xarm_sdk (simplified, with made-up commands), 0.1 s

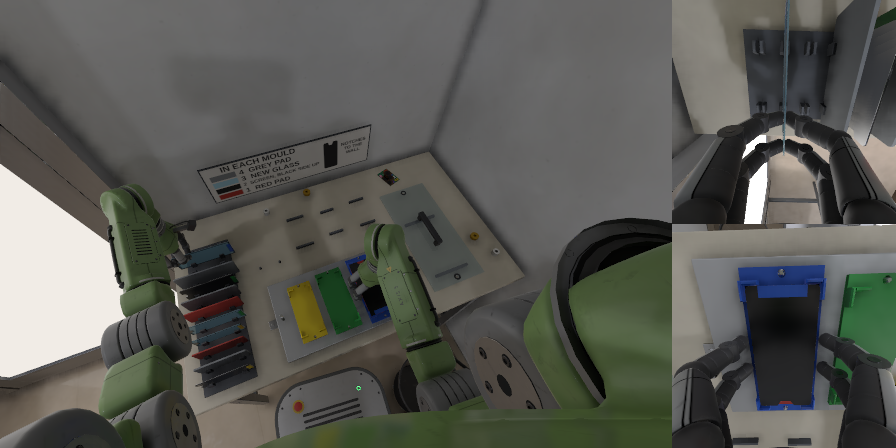R 358 -193 27, 0 0 -100, -11 99 0, 78, tips 18 -47 147, 18 47 147, -18 47 147, -18 -47 147. L 561 311 71, 0 0 -100, -99 -11 0, 0, tips 18 6 145, 18 -5 144, -18 -5 144, -18 6 144. Base. Head -15 58. Camera 100 -17 824, 51 -14 -85, -26 -97 0
right.set_servo_cartesian([357.6, -193.3, 27.3, 180.0, -0.2, -173.7])
right.set_gripper_position(529)
right.move_thumb(18.4, -47.1, 146.7)
right.move_index(18.4, 47.4, 147.1)
right.move_middle(-18.4, 47.4, 146.6)
right.move_ring(-18.4, -46.6, 147.0)
left.set_servo_cartesian([561.3, 310.9, 70.5, -179.7, -0.1, -83.5])
left.set_gripper_position(0)
left.move_thumb(18.4, 5.7, 144.9)
left.move_index(18.4, -5.3, 144.5)
left.move_middle(-18.4, -5.4, 144.4)
left.move_ring(-18.4, 5.6, 144.5)
base.move(0.0, 0.0, 0.0)
head.move(-14.9, 57.9)

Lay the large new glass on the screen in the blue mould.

right.set_servo_cartesian([357.5, -193.4, 27.2, 180.0, -0.2, -173.7])
right.set_gripper_position(557)
right.move_thumb(18.4, -49.5, 146.6)
right.move_index(18.4, 49.3, 147.0)
right.move_middle(-18.4, 49.2, 146.6)
right.move_ring(-18.4, -48.5, 147.0)
left.set_servo_cartesian([561.4, 310.7, 70.7, -179.7, -0.1, -83.5])
left.move_thumb(18.4, -20.3, 127.5)
left.move_index(18.4, 30.7, 116.9)
left.move_middle(-18.4, 30.7, 116.8)
left.move_ring(-18.4, -31.4, 116.9)
base.move(0.1, -0.1, 0.0)
